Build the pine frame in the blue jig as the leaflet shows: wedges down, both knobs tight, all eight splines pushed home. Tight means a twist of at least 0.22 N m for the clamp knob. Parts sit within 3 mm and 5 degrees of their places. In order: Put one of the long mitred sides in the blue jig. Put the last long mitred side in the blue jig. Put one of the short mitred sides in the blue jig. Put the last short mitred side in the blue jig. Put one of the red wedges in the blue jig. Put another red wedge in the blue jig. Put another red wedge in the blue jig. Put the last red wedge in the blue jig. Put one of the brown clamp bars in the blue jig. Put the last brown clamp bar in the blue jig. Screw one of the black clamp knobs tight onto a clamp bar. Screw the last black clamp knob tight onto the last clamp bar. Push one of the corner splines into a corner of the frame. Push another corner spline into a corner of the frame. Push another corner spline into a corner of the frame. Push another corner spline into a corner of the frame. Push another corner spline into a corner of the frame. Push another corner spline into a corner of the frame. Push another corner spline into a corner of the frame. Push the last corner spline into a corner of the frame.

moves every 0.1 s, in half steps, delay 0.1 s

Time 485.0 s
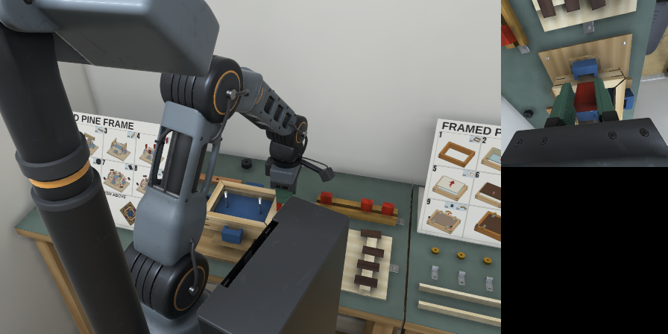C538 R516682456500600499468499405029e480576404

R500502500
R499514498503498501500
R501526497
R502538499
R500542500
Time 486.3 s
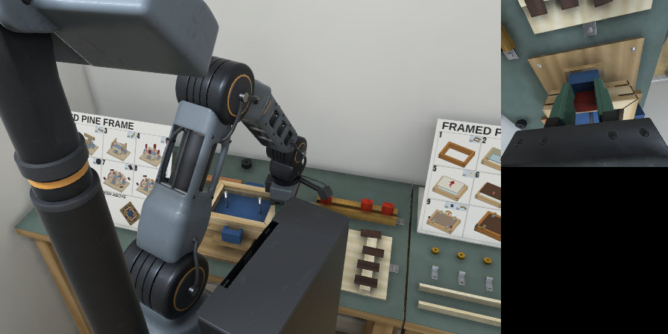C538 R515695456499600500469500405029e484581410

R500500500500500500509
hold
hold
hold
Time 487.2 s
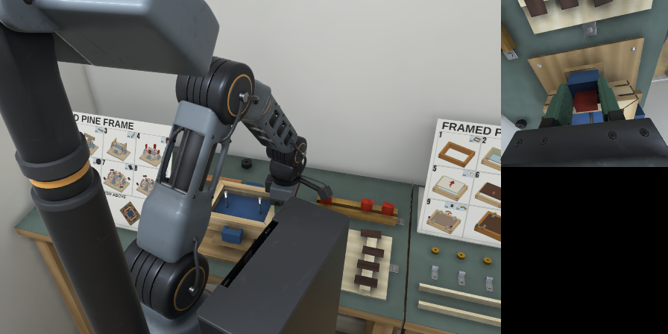C538 R515695456499600500469500405038e484581409

R503468497500506500500
R509468495500512500512
R530474489500526500500
R553486481500542500500
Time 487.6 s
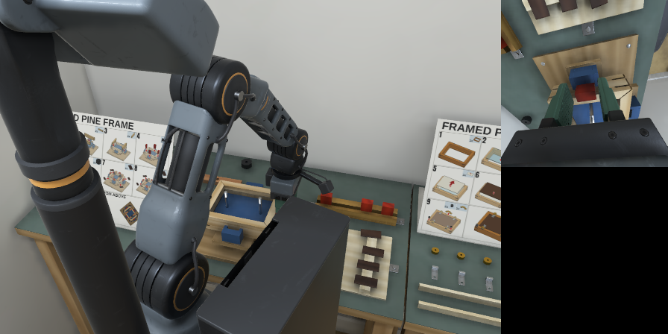C538 R517688456499600501462500407038e483578406

R580502481500556500500
R594514487502564499500
R600522504502570499500
R600522523500574500500
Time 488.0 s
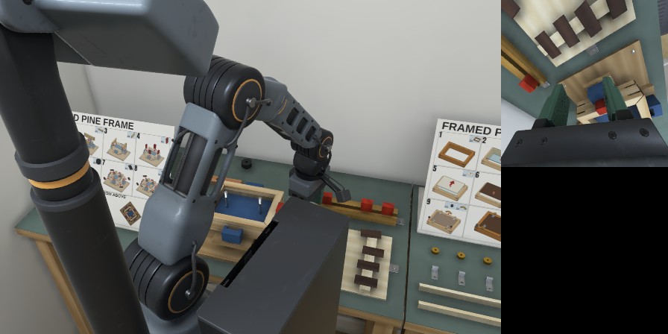C538 R534689452499600502428501431050e492583407

R599524542500576500500
R596524552502578499500
R591526555502576499500
R586526555502572499500
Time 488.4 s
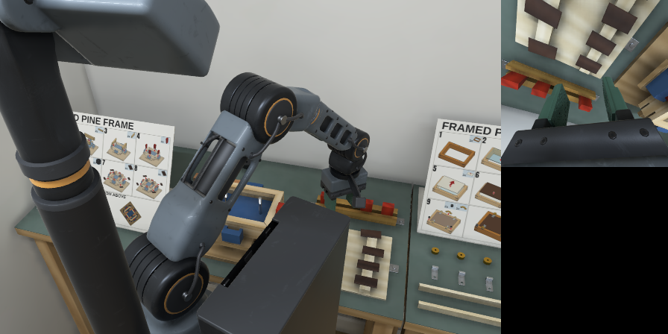C538 R555694461500600502402500481050e505597414

R574528548502564499500
R556528539502554499500
R535524525502538499500
R519520515502522499500
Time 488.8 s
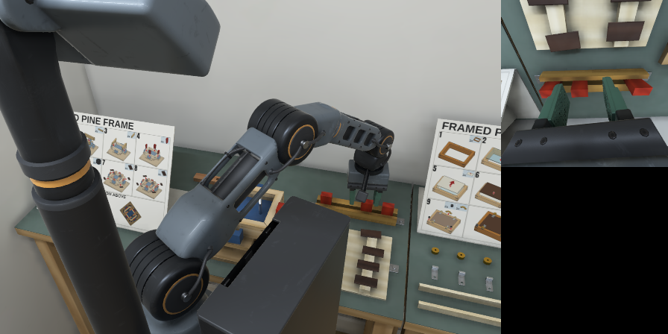C538 R569700470500600503403500525050e512612419

R506512506502510499500
hold
hold
hold
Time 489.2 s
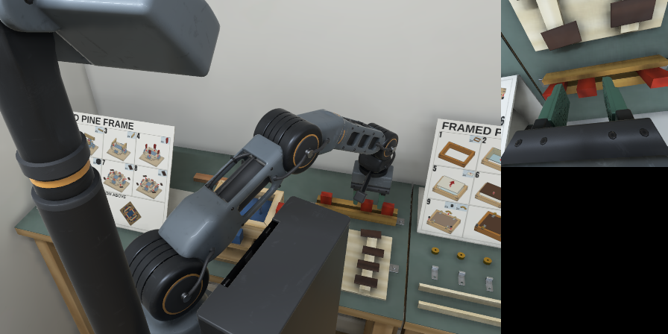C538 R571702471501600503405500532050e513614419

R501512502500500500492
R501526504
R499534504499502498500
R499530503499502498460
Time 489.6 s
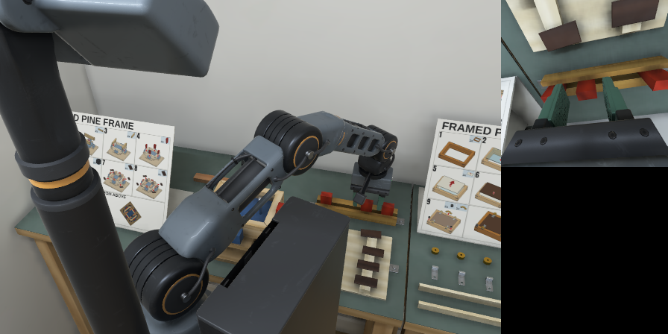C538 R571705471501600503405500532044e514617420

R498520501500502500460
R500506500500500500467
R500502500
R500500500
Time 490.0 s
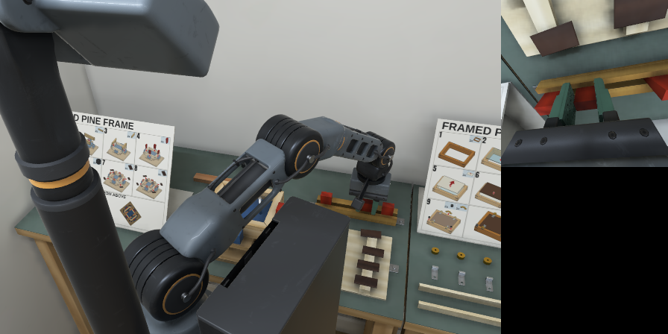C538 R571709472502600503405500532029e514618421

R500490500
R500474500
R500456500500498500500
R498446501500494500500
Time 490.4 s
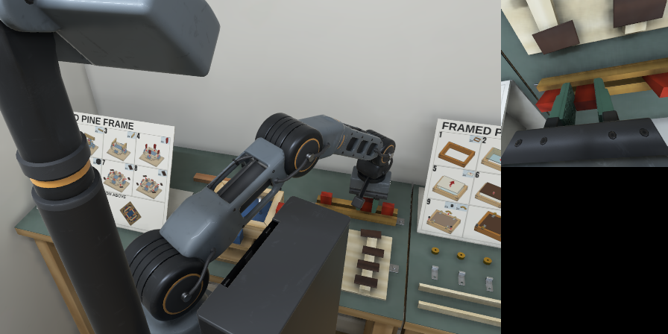C538 R571705472502600503405501532029e513615420

R490430501500480500500
R476420503498464501500
R461422508497444499500
R447436512497430499500
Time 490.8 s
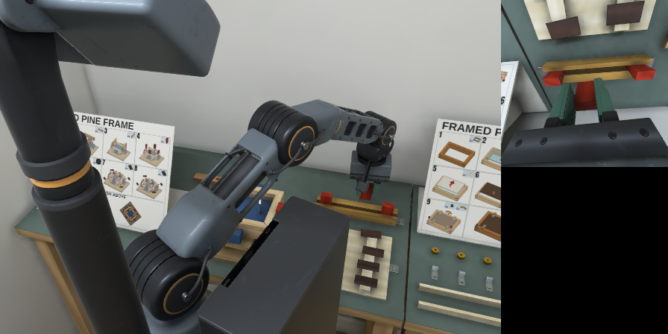C538 R567690472501600503401501513029e508605418

R437454513497424499500
R433470513499422498500
R433482513499422498500
R431490513497422499500
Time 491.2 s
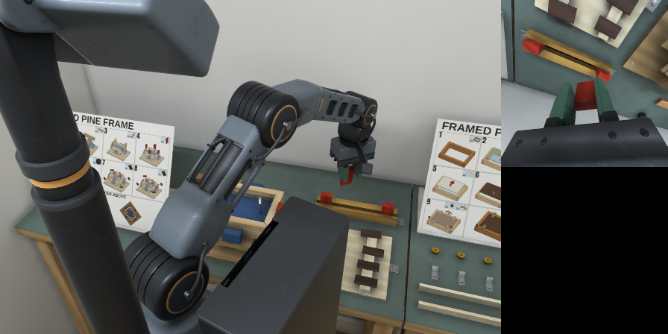C538 R554681475502600503409502458029e499595417

R431494515497422499500
R430496516498422501500
R431498513498422501500
R431498513498422501500
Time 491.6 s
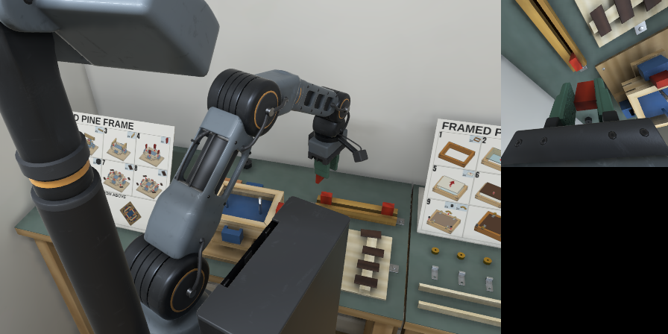C538 R539680478501600502447502415029e492590417

R431498513500422500500
R430498516500422500500
R430496516499422498500
R431498513497422499500
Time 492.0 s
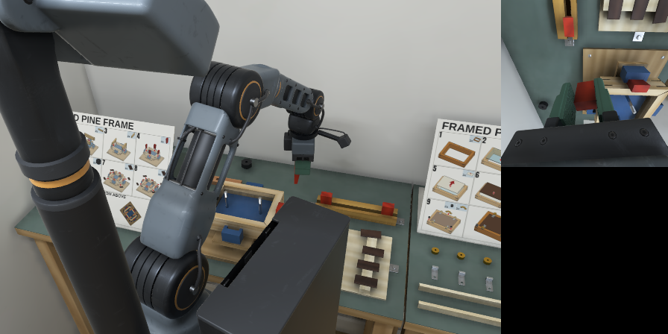C538 R524679482501600502502502400029e485587418

R431498513498422501500
R433498513498422501500
R433500515500422500500
R435502514500422500500
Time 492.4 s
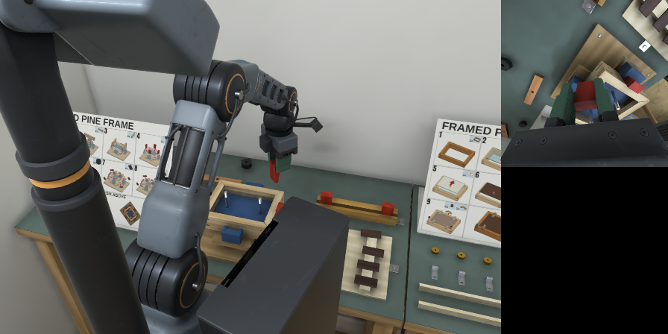C538 R510679485501600501557500418029e479585418

R441508512498424501500
R449510510498430501500
R464512507498448501500
R482512503500466500500
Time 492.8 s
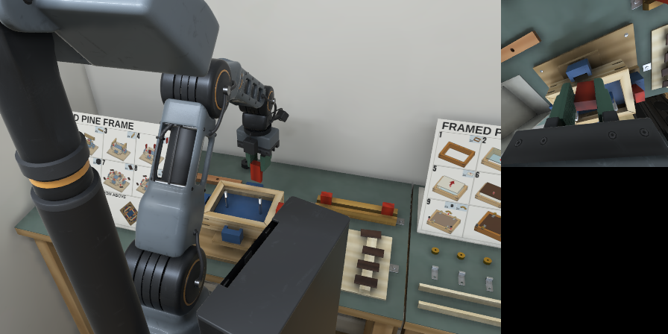C538 R498681487500600500591500458029e474585420

R494508502501484502500
hold
R500500500500500500500
hold
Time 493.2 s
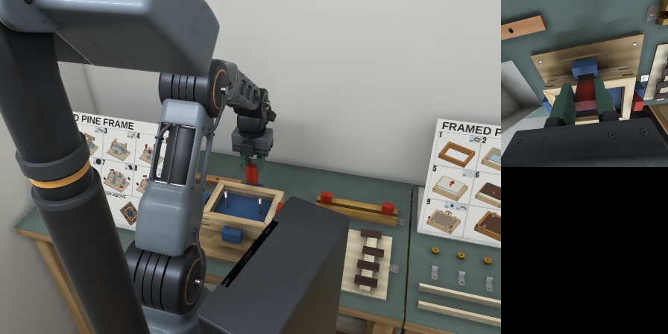C538 R497682488499600500595500468029e474585420

R500502500
R500512500498500501500
R500526500
R500538500498500501500
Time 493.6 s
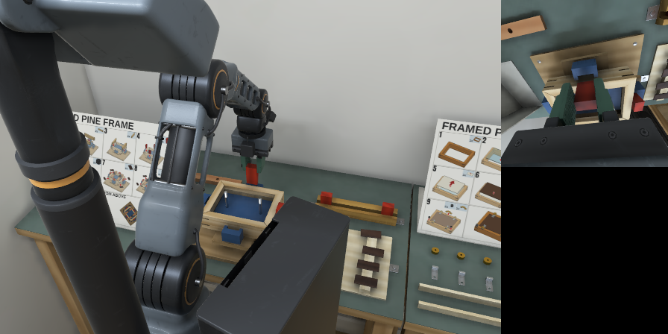C538 R496684487500600499595500468029e475586422

R499542498
R499538498
R499534496
R499526496
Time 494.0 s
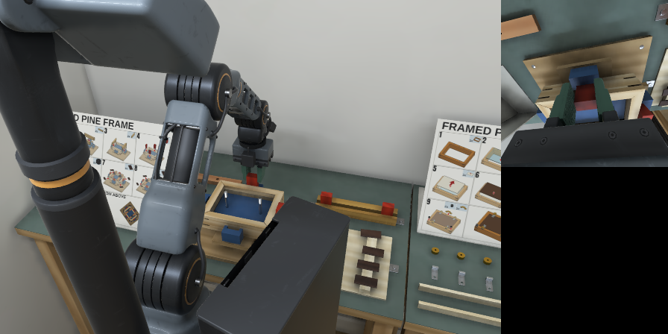C538 R496692487499600498595500468029e476590425

R499520498
R500510500
hold
R500506500
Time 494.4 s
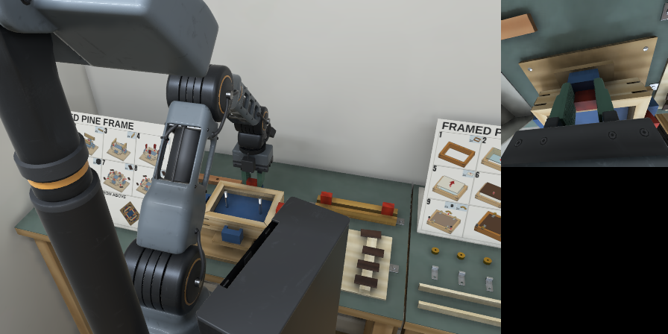C538 R496694487499600498595500468029e476590426

R500502500500498500510
R500502500500498500509
R500500500
hold
hold
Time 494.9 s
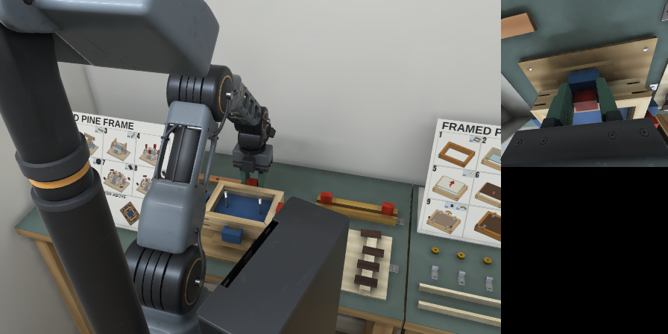C538 R496695487499600498595500469038e476591426

hold
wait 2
R500486500
R502472499500502500512
R510458497
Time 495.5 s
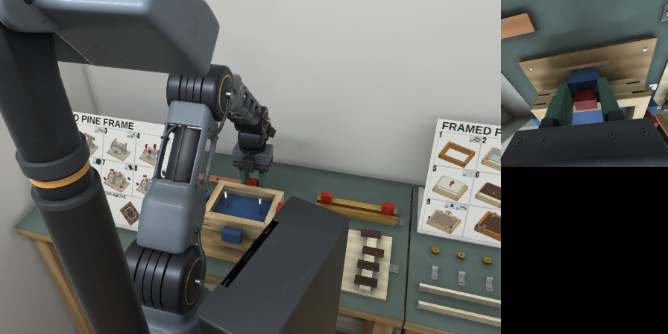C538 R496692487500600498595500469038e476589424

R526454496502500499500
R558470492
R588494487502500499500
R609520487502502499500
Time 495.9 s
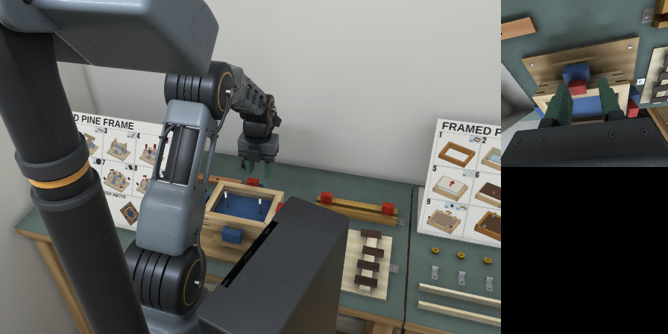C538 R505685486500600499595500469048e480588421

R617534484504502499500
R617542484
R612544484503502497500
R596544487
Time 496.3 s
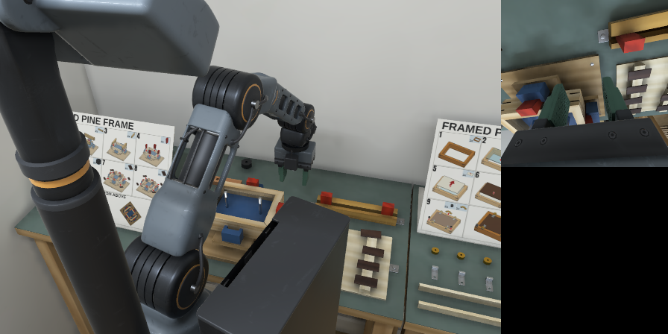C538 R529692482500600501595501467050e493596423

R577540491
R551534495502500499500
R529528497
R512516498
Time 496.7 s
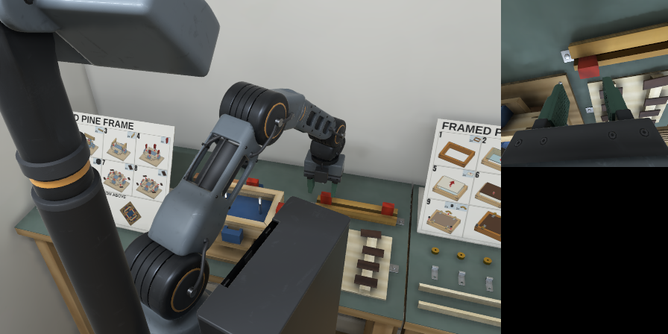C538 R544700480500600503594501467050e500603424

hold
hold
hold
R500514500502500499492
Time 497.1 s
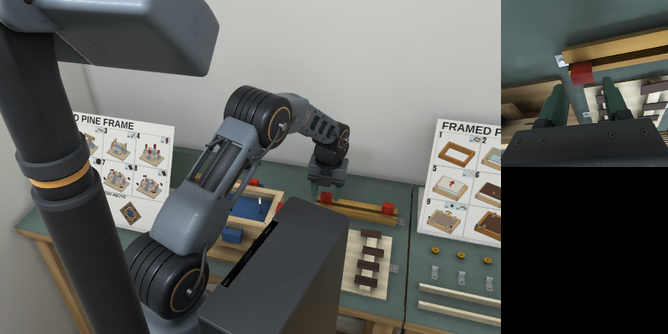C538 R545702480501600503594500467050e500604424

R501528502
R501534502
R499530504499500498500
R499518503
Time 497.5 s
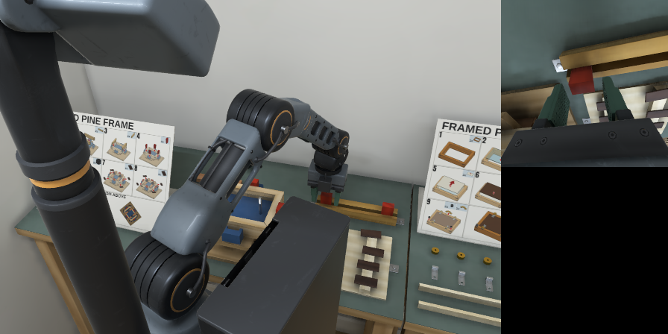C538 R545708480501600503594500467043e501607426

R501506502500498500460
R500500500500498500460
R499500498500500500467
hold
